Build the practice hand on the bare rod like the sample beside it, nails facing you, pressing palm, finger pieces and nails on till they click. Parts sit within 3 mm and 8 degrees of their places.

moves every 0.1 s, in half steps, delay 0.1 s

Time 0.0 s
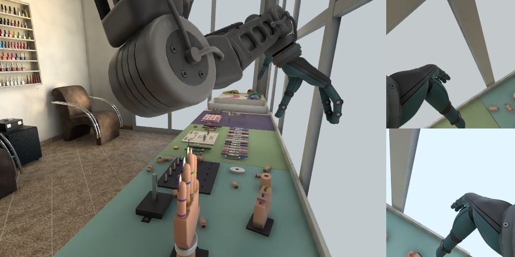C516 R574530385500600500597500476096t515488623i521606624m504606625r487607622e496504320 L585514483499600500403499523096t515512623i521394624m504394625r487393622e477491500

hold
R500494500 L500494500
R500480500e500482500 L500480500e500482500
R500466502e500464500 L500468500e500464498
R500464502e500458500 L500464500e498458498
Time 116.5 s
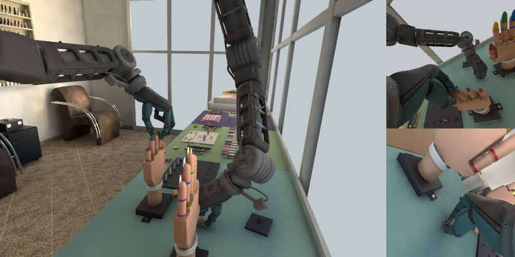C516 R513604378497595531400500490003t515534625i515561627m506543574r490540566e544496433 L481552406500600501400500496009t515466624i524443625m506441625r490458556e423496326

Rt501511496i502486495m500500497r500500497 L500506498502500500500t502479492i498511496m500510495
Rt501514495i502486495 L500506498504500499500t503477491i498512495m500511495
Ri502486495m500500497r500500497 L497508496504500499500i498513495
Rt501513496m500500497r500500497 L495510497m499512495
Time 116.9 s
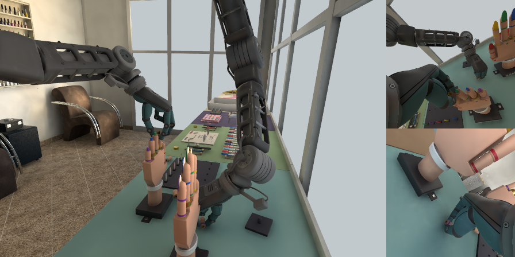C516 R513604378497595531400500490002t515534624i516559626m506544572r490540564e544496433 L481552406501600502400501496008t514465624i524443625m506441625r490457556e423495325

Rm500500497 L493514497i497511496
Rm500500497r500500497 L493518497
L491524498
Rm500500497r500501497 L491528496
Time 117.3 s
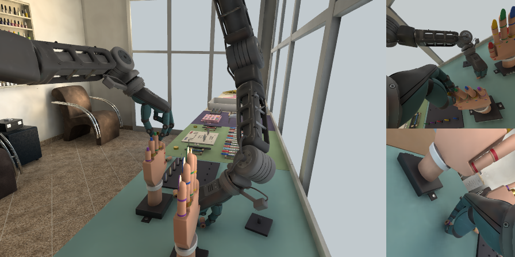C516 R514604378497595531400500490002t515534624i516559626m506544569r490540560e544496433 L480553405502600504400502496007t514465624i524444625m505441625r490457556e422495324

R502502502 L491526496
hold
Rt502513496m500500497r500501498 L495512497
L500506498
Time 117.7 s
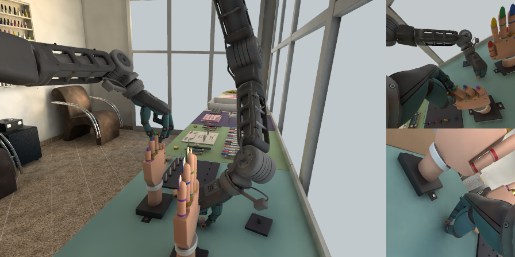C516 R514604378497595531400500490002t515534624i516559626m507544566r490541558e544496433 L480554405502600504400503496006t514464623i524444625m505441625r490457556e422495324

L502504500
Rm500501498r499501499
hold
hold
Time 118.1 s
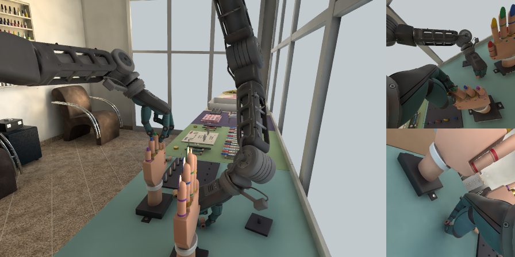C516 R514604378497595531400500490002t515534624i516559626m507545563r490543556e544496433 L480554405501600504400501496007t514464623i524444625m505441625r490457556e422495324

R495474503 Lt502486496i498507498m500507497
R485442505 L500504500t500498500i500501500m500501500
R471418510t501509498i501490497 L500502500t500502500i500498500m500498500
R458404513t501510497i502489496e524488558 L500498500t500500499i500499500m500499500
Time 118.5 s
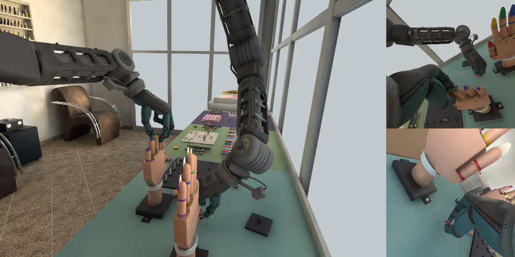C516 R511596379497595531400500490002t515534624i516559626m507545562r489543555e547495438 L480554405501600503400501496009t513466624i524443626m505441626r490457556e422495324

R448394515t501512496i502488496e520488555 L498480500494496499500t500502500i500498500m500498500
R444390514t502514495i503486495e518486545 L496460501487488497500t500503500i500496500m500496500
R442390514t502514496e513488534 L487460505474476493500t500504500
R438392515t502513496i502486495e507492525 L477472507461464490500t501502500i500495500r500501503
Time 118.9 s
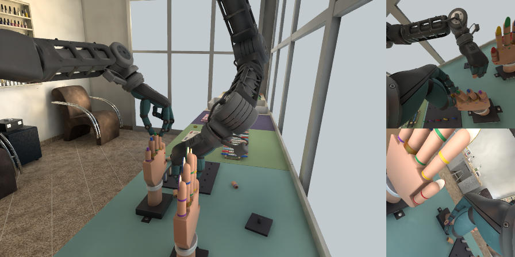C516 R500572381497595531400500490002t515534624i517559626m507545562r489543555e552493449 L480549405503600497401503489015t513468624i525440626m505437626r490457556e423495324

R434396516502500500500e501496516 L467486509455456489500t501501501m501500500r500501505
R431400514504496497500e491502508 L463496508452454487500t501501501i499498500m501500500r500501505
R425408514515482493500e475514497 L458502505452456487500r500501506
R421418514528468486500e456524485 L454506505452456487500t501501500m501500500r500501505
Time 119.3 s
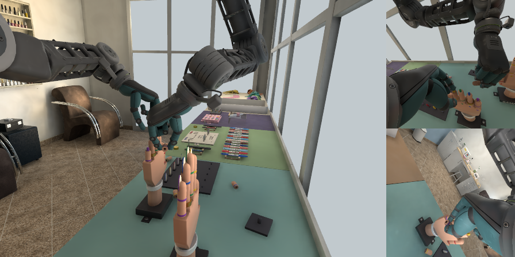C516 R485550385498594533401502487002t515534624i516558626m507545562r489543555e552492453 L473546406518592466410502457019t514470624i524436626m506436626r490458561e428496326

R429440511534458479500e444528477 L452510504452456487500r500501504e503504514
R438464509538452476500t501511497i502488496e438526476 L450514504453456489500e486506511
R447484511540450475500t501512496i502487496e435524481 L448516505453454489500e490506510
R453498512540450475500t501509497i501491497 L447516503452454487500r500500501e483504508
